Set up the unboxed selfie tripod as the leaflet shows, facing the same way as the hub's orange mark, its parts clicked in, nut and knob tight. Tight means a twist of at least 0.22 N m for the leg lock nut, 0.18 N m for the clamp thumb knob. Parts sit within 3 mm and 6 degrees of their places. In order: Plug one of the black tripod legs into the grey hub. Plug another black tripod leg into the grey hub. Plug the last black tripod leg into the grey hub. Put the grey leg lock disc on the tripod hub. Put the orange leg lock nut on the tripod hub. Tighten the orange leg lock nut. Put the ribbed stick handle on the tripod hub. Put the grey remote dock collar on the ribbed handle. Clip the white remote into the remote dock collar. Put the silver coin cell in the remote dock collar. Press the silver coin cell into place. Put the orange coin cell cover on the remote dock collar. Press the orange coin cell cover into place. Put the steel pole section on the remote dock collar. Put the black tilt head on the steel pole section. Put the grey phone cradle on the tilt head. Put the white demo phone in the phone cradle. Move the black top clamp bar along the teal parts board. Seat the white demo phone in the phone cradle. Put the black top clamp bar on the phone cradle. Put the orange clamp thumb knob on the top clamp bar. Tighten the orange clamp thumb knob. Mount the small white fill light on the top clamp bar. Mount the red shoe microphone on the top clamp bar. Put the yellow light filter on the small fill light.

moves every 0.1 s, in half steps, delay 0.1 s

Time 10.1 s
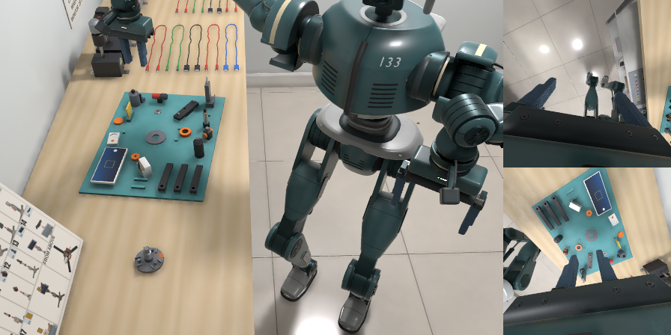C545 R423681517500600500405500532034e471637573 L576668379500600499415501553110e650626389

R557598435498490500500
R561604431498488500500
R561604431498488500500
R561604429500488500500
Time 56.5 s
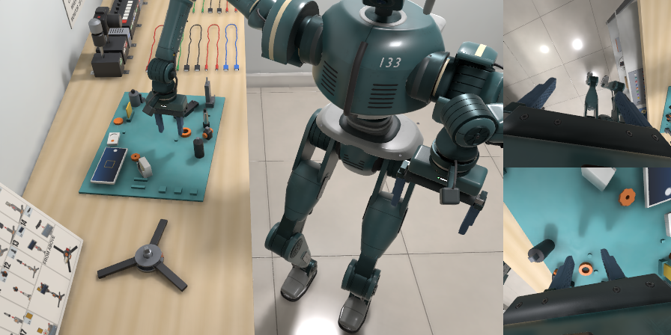C545 R439742523500600501401500515050e463632564 L576668379500600499415500553110e650626389

R535530562500464498500
R519524533502480498500
R507516514502492500500
hold
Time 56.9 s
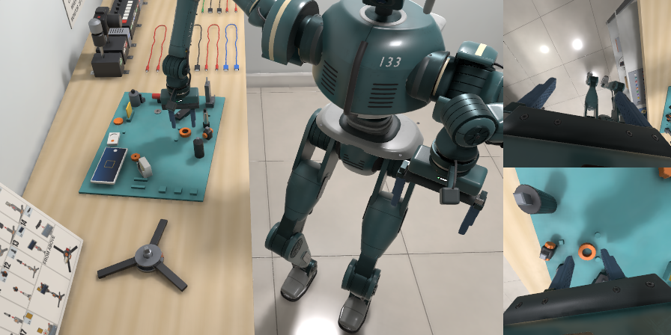C545 R445748534500600501400500492050e466628565 L576668379500600499415500553110e650626389

hold
hold
R500502500
hold
hold
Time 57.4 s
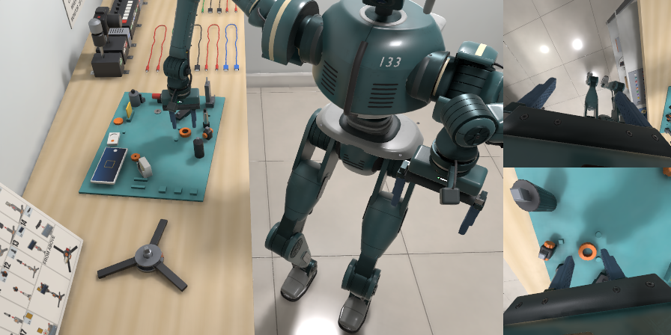C545 R445749534500600501400500492050e466629564 L576668379500600499415500553110e650626389

hold
R500508500
R500518502498500498500
R498526502498502498500
R498530502
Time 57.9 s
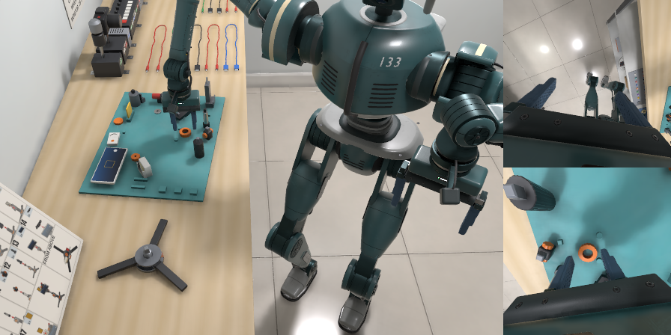C545 R445751535501600500400501493050e465630564 L576668379500600499415500553110e650626389

R500524502
R500514500
R500506498
hold
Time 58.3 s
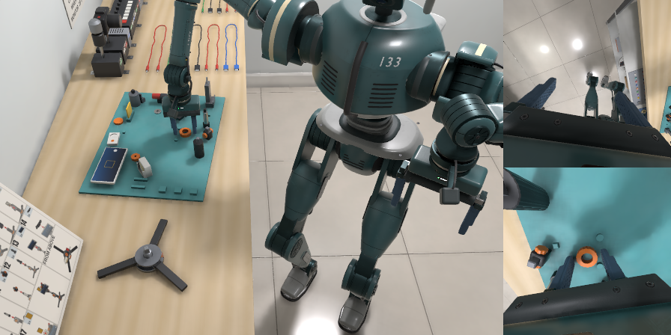C545 R445755535501600500400501493050e462634563 L576668379500600499415500553110e650626389

hold
R500500500500500500460
R500500500500500500460
R500500500500500500460
R500500500500500500463
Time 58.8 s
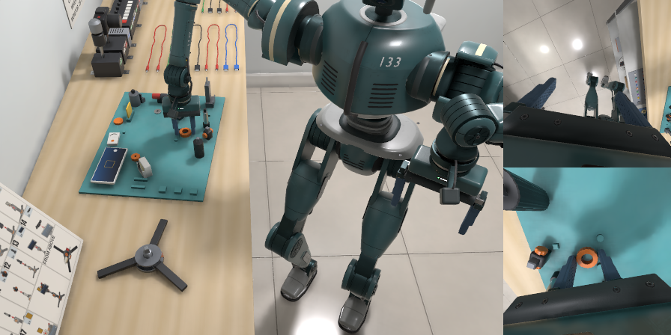C545 R445756535501600500400501493037e462634563 L576668379500600499415500553110e650626389

hold
hold
R500490500
R500480498500498500500
R499468482500490500500
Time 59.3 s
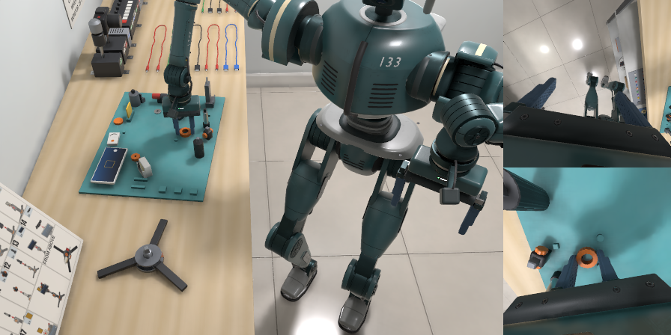C545 R445755535501600500400501493036e462633563 L576668379500600499415501553110e650626389

R496462462500480500500
R491466428500462500500
R489474399498446500500
R489480379498436500500
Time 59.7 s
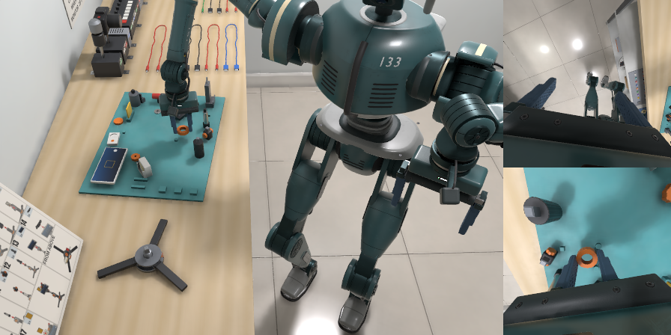C545 R444748526501600500403501478036e463631563 L576668379500600499415500553110e650626389

R488482371500432500500
R488484369500432500500
R486484365498430502500
R486484365498430502500
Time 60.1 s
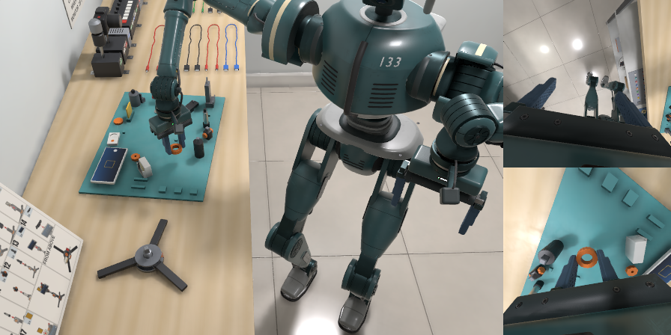C545 R441743496501600501430501429036e453650555 L576668379500600499415501553110e650626389

R488484369498432502500
R488484369498432500500
R486484367500430502500e473582395
R486484367500430502500
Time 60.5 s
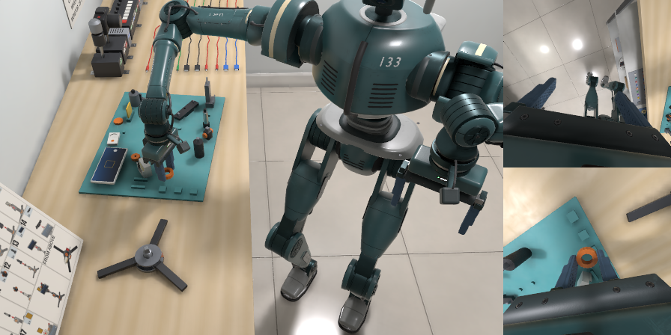C545 R439740471501600500468500405036e448666543 L576668379500600499415501553110e650626389

R486482365498428502500
R488484367498428502500
R488486369500430502500
R490488375500434502500
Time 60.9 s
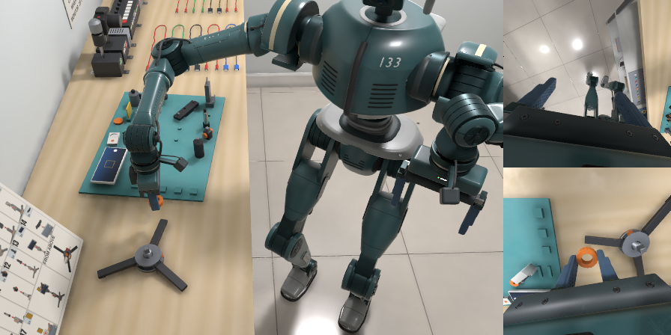C545 R436737443501600500520500402036e445678516 L576668379500600499415501553110e650626389

R491494385498440502500
R492508416498454502500
R492522448498470502500
R495524476498486502500
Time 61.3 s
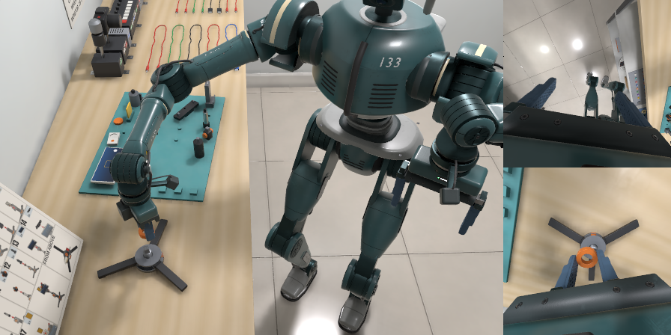C545 R434736418501600501561500421036e449679489 L576668379500600499415501553110e650626389

R496520492
R498512500500500500500
R500506502
hold
